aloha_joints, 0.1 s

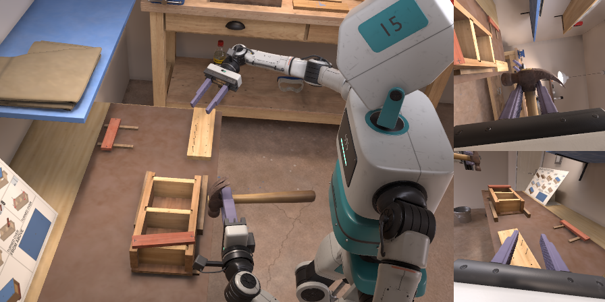R joints 36 63 -28 51 -43 83 -93, 538 -434 960, 46 82 -34, 87 -49 0, 52. L joints 17 55 -19 113 138 -50 18, 431 102 1086, 19 -98 0, 0 0 100, 31. Torso joints 371. Base. Camera 440 934 1974, 0 -75 -66, -100 -5 6
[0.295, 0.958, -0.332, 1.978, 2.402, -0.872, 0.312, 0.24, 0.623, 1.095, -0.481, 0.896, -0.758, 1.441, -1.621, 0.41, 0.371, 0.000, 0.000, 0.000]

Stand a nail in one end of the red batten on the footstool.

[0.295, 0.957, -0.331, 1.979, 2.404, -0.870, 0.312, 0.01, 0.621, 1.079, -0.487, 0.869, -0.764, 1.447, -1.637, 0.30, 0.371, 0.000, 0.000, -0.001]
